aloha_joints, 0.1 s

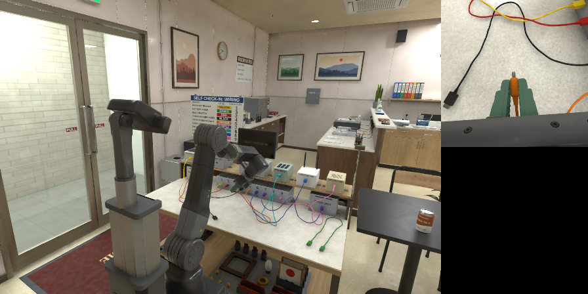R joints 5 27 78 41 79 -99, 543 48 113, 5 64 -77, 100 -9 -1, 11. Torso joints 331. Base. Camera -555 -516 656, 83 50 -24, 51 -86 2
[0.096, 0.476, 1.353, 0.714, 1.381, -1.736, 0.10, 0.331, 0.000, 0.000, 0.000]

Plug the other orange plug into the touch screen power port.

[0.101, 0.442, 1.377, 0.725, 1.283, -1.612, 0.00, 0.331, 0.000, 0.000, 0.000]
